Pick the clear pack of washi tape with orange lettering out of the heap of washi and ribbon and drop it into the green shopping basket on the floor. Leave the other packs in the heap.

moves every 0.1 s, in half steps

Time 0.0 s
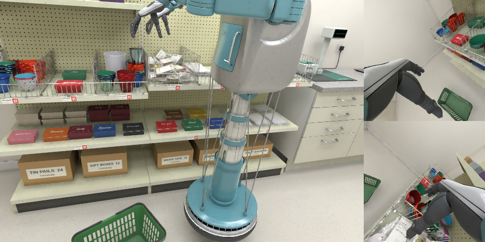C526 R468536607500600500404500473096t515488623i521606624m504606625e543444642 L464530519500600500596500527096t515512623i521394624m504394625e515493458

hold
R502508514504498498500t500506501i500494501m500494500e505510511
R507522536508496499500t500511501i500489501m500488500e507522521
R510538559512492497500t500511501i500488501m500488500e505518517
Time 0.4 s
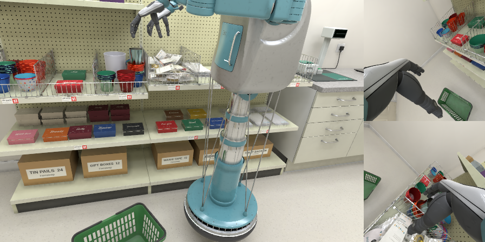C526 R469539612501600504404502471086t515496624i521597626m504598625e543446644 L464530519500600500596500527096t515512623i521394624m504394625e515493458

R511548578515490496500t500512500i500488500m500488500
R512554589520488496500t500512500i500489500m500488500
R513554592520488496500t500505500i500498500m500498500e495518513
R511556591520488496500t501520499i500488499m500493499e493530520
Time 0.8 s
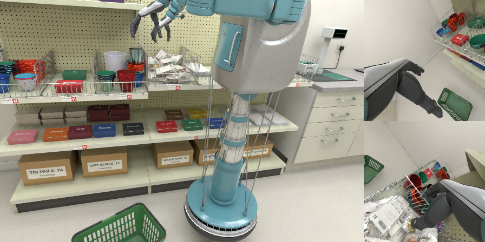C526 R472550631503599516407509464065t515507624i521587626m504588625e542449646 L464530519500600500596500527096t515512623i521394624m504394625e515493458

R505560593522488495500t500504500i500497500m500496500e484532520
R496562593522486495500t500513499i500491500m500493500e472536516
R488562590522486495500t499494500i500502500m500499500
R481558582520488496500i500502500
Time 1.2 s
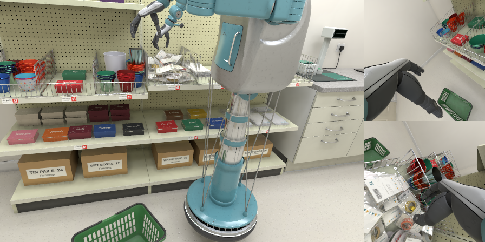C526 R471563650504595531411518457051t515516624i521580626m504582625e538457650 L464530519500600500596500527096t515512623i521394624m504394625e515493458

R479552572518490497500t500493500m500501500
R478542560515492496500
R479532544512492497500
R486520528
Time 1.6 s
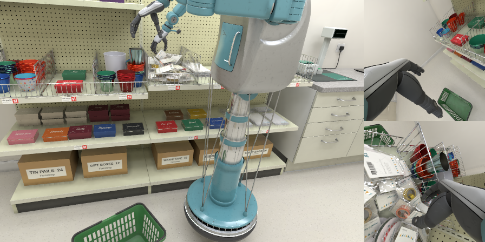C526 R467571661504592540415524454057t515511624i521582626m504583625e534468654 L464530519500600500596500527096t515512623i521394624m504394625e515493458

R494508511504498500500
hold
hold
hold
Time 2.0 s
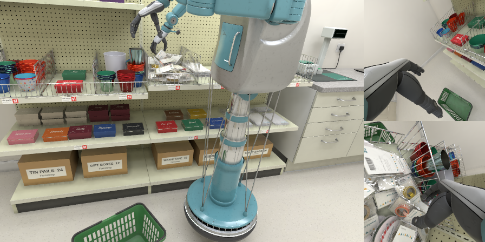C526 R466571662504591541415525454057t515511624i521582626m504583625e534469654 L464530519500600500596500527096t515512623i521394624m504394625e515493458

R487518506498500501500t500504500i500497500m500497500
R476536510t500506500i500495500m500495500
R476550515t500506500i500495500m500495500
R483552520t500505500i500495500m500495500
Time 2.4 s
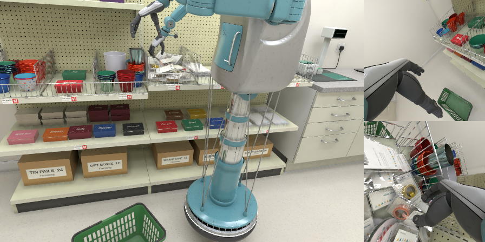C526 R462579664504591540415524454047t515516624i521578626m504578625e532478656 L464530519500600500596500527096t515512623i521394624m504394625e515493458

R491548524t500504500i500495500m500495500
R499540522t500503500i500495500m500495500
R501530517t500503500i500494500m500495500
R502522514t500503500i500494500m500495500
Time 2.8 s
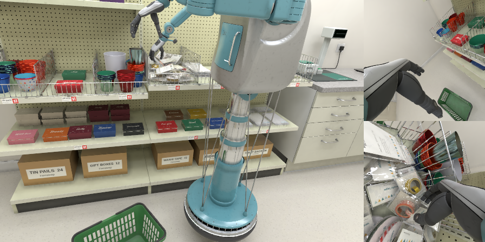C526 R462587668504591540415524454036t515520624i521571626m504572625e532488658 L464530519500600500596500527096t515512623i521394624m504394625e515493458

Rt500504500i500494500m500495500
Rt500504500i500494500m500495500
R500500500t500504500i500494500m500495500
Rt500504500i500494500m500495500
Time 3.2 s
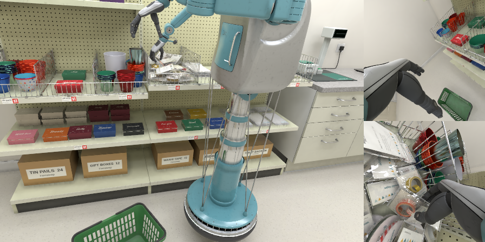C526 R462587669504591541415524454025t515524624i521563626m504566625e532489658 L464530519500600500596500527096t515512623i521394624m504394625e515493458

Rt500504500i500494500m500495500
Rt500504500i500494500m500495500
Rt500504500i500494500m500495500
Rt500505500i500494500m500495500
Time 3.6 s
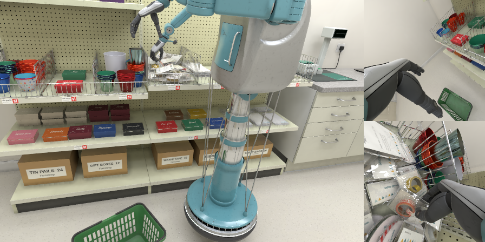C526 R462587669504591541415524454015t516528624i521557626m504559625e532489658 L464530519500600500596500527096t515512623i521394624m504394625e515493458

Rt500505500i500493499m500495500
Rt499506500i500492499m500495500
Rt499507500i500492499m500495500
Rt500508499i500493498m500494500
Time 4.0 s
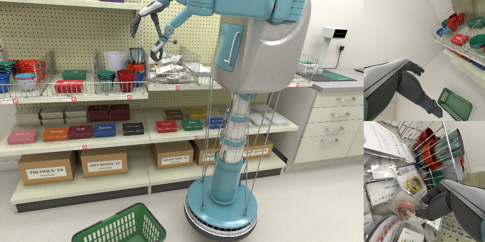C526 R462587669504591541415524454008t515530626i522552626m504554626e532489658 L464530519500600500596500527096t515512623i521394624m504394625e515493458

Rt500503499i500497499m500494500
R500496500m500494500
R502480495t500509498i499497499m500498499
R502460490t500515497i499494498m500498498
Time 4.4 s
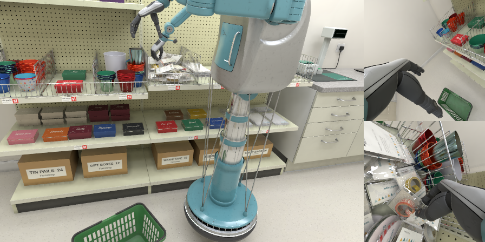C526 R462585668504591541415524454004t516531625i521551626m504550626e532487658 L464530519500600500596500527096t515512623i521394624m504394625e515493458

R505436481t501519495i499491496m500497497
R506420473t501518494i499490496m500496497
R509410466
R511408460e515410474
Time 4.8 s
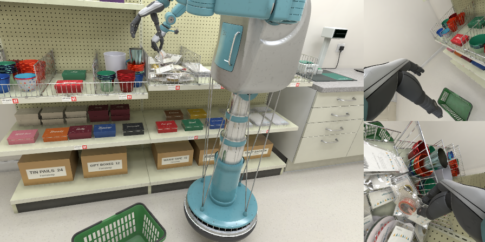C526 R464568663503591541415524454000t513535625i522548625m504548624e534472655 L464530519500600500596500527096t515512623i521394624m504394625e515493458

R512408456e517412469
R513412453i498492497
R511426459
R510444467
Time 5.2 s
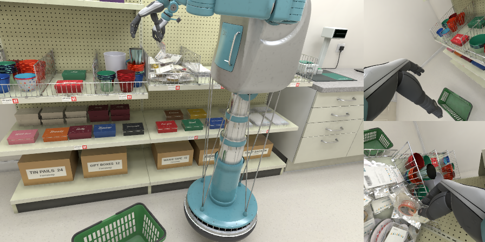C526 R466551654503591541415524454000t510536624i521547624m504549624e538456649 L464530519500600500596500527096t515512623i521394624m504394625e515493458

R505468481
hold
hold
Rt508515496m501495498
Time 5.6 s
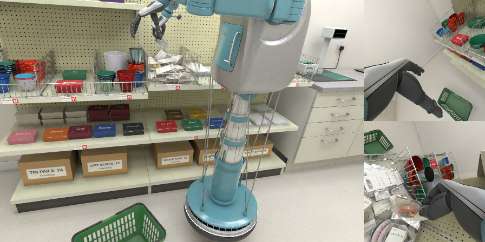C526 R466549652504591541415524454000t507536623i520544624m504551625e540453648 L464530519500600500596500527096t515512623i521394624m504394625e515493458

hold
hold
Rt510515496i500496498
Rm500493497
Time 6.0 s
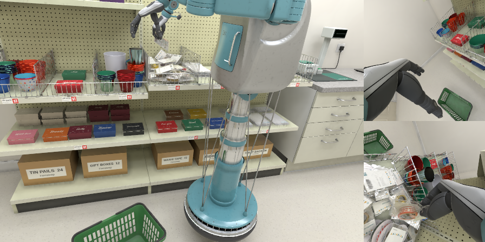C526 R466549652504591541415524454000t506538623i521543623m504553627e540453648 L464530519500600500596500527096t515512623i521394624m504394625e515493458

hold
hold
Rm501491496
hold
